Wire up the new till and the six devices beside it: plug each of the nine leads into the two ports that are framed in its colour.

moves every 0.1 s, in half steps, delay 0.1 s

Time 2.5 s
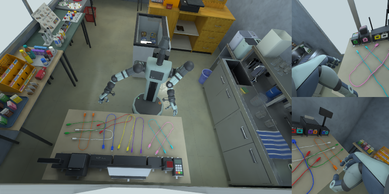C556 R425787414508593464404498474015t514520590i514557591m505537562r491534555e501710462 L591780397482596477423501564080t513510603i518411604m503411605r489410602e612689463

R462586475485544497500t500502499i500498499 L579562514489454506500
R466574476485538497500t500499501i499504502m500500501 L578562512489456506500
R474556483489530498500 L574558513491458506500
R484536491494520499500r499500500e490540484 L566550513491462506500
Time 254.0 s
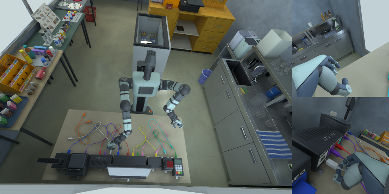C556 R453824316497591458400500507000t515532590i516545591m505538553r492536547e481736386 L607800365502591458400500496022t514484590i514437591m506464562r492466556e597702411

R499498494496500501500
R499498494494500501500
hold
R499498496
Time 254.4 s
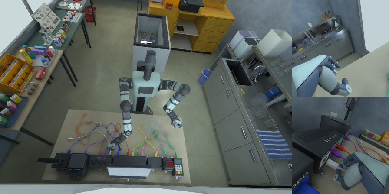C556 R453824315497590457400500507000t514532589i516545591m505538553r492536547e481737386 L607800366502591458400500496022t514484590i514437591m506464562r492466556e597702411

R500498498t501506498
Rt501507497i501493496
hold
Rt502509495i502491494
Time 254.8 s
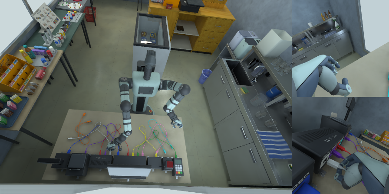C556 R453824315497590456400500507000t514535589i517543591m505538552r492536547e482738385 L607800365502591458400500496022t514484590i514437591m506464562r492466556e597702411

R503498493t502510494i500489493
R504500489t502511494i501489493
R504500489
R505500487498500500500i502488492
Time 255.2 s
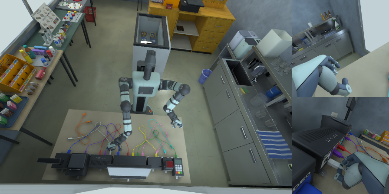C556 R453825314497590457400500507000t513535589i516543591m505538552r492536547e482739385 L607800366502591458400500496022t514484590i514437591m506464562r492466556e597702411

R503498483t503511493
R500496482
R501496485t503512493
R501494487
